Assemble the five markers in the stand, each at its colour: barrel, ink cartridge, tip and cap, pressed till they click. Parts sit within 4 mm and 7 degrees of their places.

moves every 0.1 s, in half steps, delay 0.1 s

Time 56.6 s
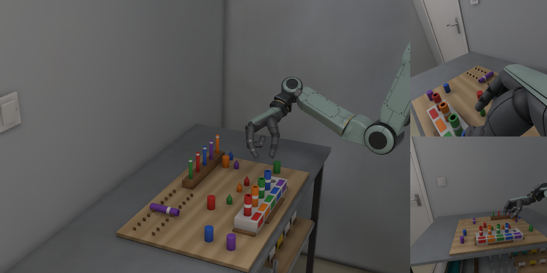C523 R547680649506574433401496487017t519531649i520582651m508552590r487548579e638664645

R447504476527484521500
R447514474527484521500
R449516474525484519500
R449516474525484519500
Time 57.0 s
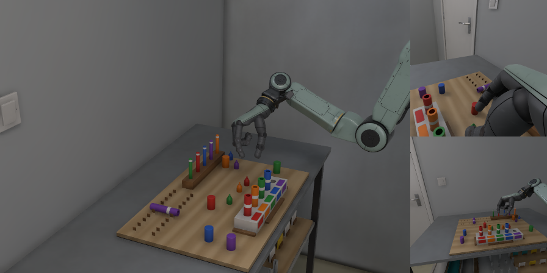C523 R535680645503586449405487473017t519531649i520582651m508552590r487548579e632662645

R449516474527484521500
R449518474527484521500
R449518474527486521500
R449516474525486521500
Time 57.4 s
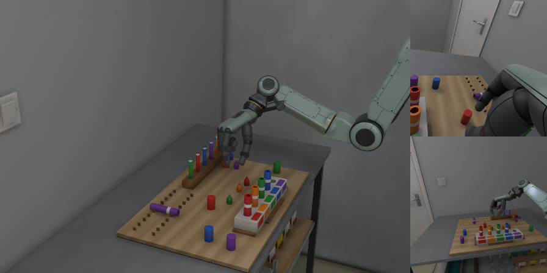C523 R523685640495594467412481457017t519531649i520582651m508552590r487548579e626660643

R451518474525484521500
R451518474527484521500
R451518474527484521500
R451518474527484521500
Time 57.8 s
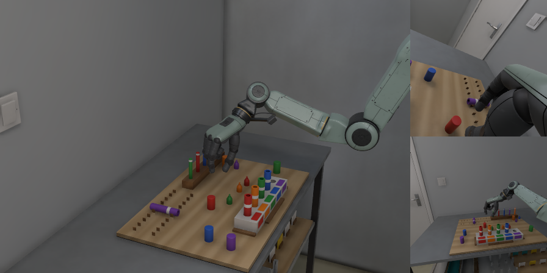C523 R511689635484598486421479443017t519531649i520582651m508552590r487548579e621659641

R451520474525484521500
R451520476525484521500
R451520476527484521500
R451520474527484521500
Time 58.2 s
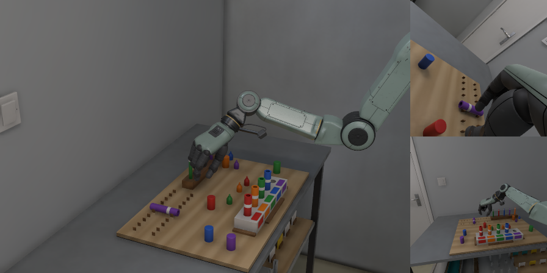C523 R499693631470595502432481429017t519531649i520582651m508552590r487548579e616657638

R451518474525484521500
R451520476525484521500
R451522478527484521500
R453520478525486521500
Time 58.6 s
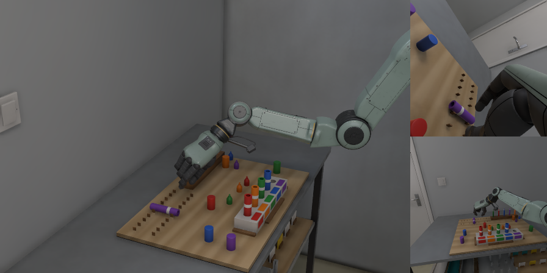C523 R487697626455588516445487418017t519531649i520582651m508552590r487548579e611655634

R455520478525486519500
R459518479523486517500
R469514485516490513500
R482510493510494510500
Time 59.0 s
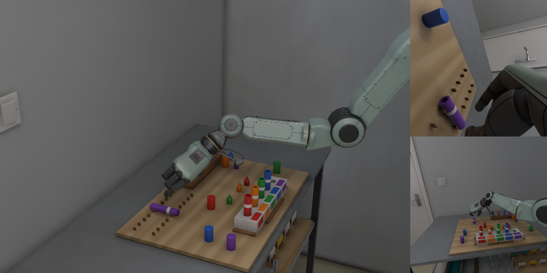C523 R477700622443578526454496411017t519531649i520582651m508552590r487548579e605652631

R490506494506496506500
R494502496
hold
R500500500500498500500
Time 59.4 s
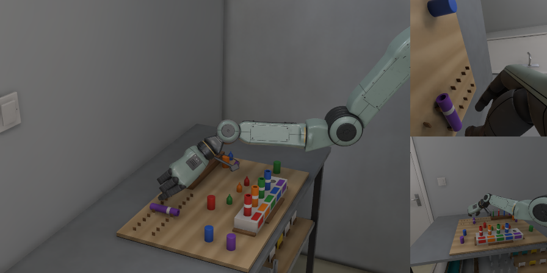C523 R472702620437572529458500409017t519531649i520582651m508552590r487548579e603650630

hold
R500500502
hold
hold
